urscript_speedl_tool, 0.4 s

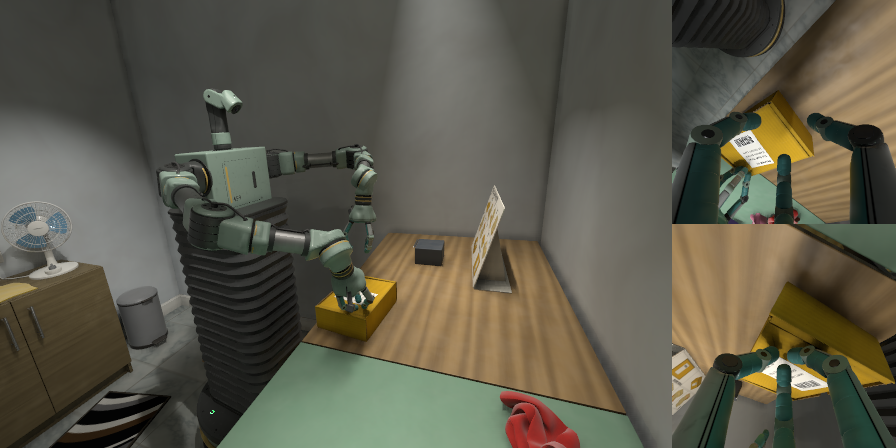R 30 470 790, 24 88 40, -86 0 52, 12, tips 0 -15 146, 11 7 146, -13 8 147. L 61 392 1038, -10 98 -14, 58 18 80, 60, tips 0 38 147, 33 -19 147, -33 -19 147. Base. Camera 561, -2 28 96, 100 7 0

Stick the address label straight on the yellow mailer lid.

speedl(in_tool([0.000, 0.000, 0.000, 0.00, 0.00, 0.00]), a=5) # right
rq_move(212) # right
set_thumb([0.000, 0.000, 0.000]) # right
set_index([0.006, 0.000, 0.001]) # right
set_middle([0.000, 0.000, 0.000]) # right
speedl(in_tool([0.000, 0.000, 0.000, 0.00, 0.00, 0.00]), a=5) # left
rq_move(0) # left
set_thumb([0.000, 0.099, -0.002]) # left
set_index([0.090, -0.054, -0.004]) # left
set_middle([-0.090, -0.054, -0.004]) # left
set_base([0.000, 0.000, 0.000])
